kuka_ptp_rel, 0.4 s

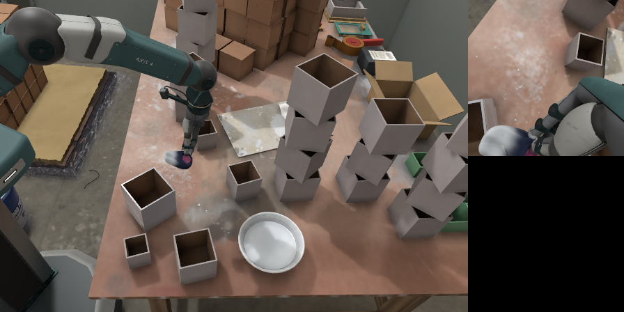R joints -51 54 68 62 -52, 427 429 969, 10 -64 -77, -22 74 -64, 0, tips 12 37 124, 23 45 124, 5 49 126. Torso joints 711. Base. Camera 780 -154 1709, -23 63 -74, 91 42 8

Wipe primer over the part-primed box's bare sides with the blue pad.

PTP_REL {A1 -0.27, A2 -2.26, A3 8.17, A4 -8.22, A5 20.34}
